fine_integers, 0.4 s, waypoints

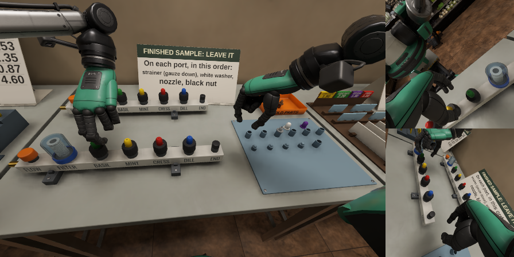R 368 -259 172, 0 0 -100, 82 57 0, 13, tips 15 27 124, 15 66 126, 7 43 74, -10 40 66, -22 39 59. L 458 79 148, 1 0 -100, 96 -29 1, 44, tips 15 -17 124, 24 -76 125, 6 -77 125, -10 -41 66, -21 -40 59. Base. Head -19 36. Camera 149 -28 408, 67 -26 -69, -32 -95 5
36801,-25917,17168,-14515,-27814,1,1284,1525,2697,12433,1485,6616,12571,666,4344,7367,-1006,4010,6580,-2176,3931,5938,45751,7850,14821,25211,18640,56,4414,1490,-1736,12446,2383,-7644,12546,581,-7654,12543,-984,-4076,6626,-2111,-3951,5927,0,0,0,-3304,6198

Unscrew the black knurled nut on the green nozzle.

36804,-25926,17149,-14514,-27816,6,1327,1510,2701,12433,1486,6572,12568,660,4353,7387,-1015,4045,6583,-2157,3955,5923,46779,11689,12282,25145,18874,71,4397,1477,-1751,12446,2384,-7625,12544,585,-7695,12526,-985,-4074,6630,-2086,-3955,5938,-10,-2,-1,-3302,6198
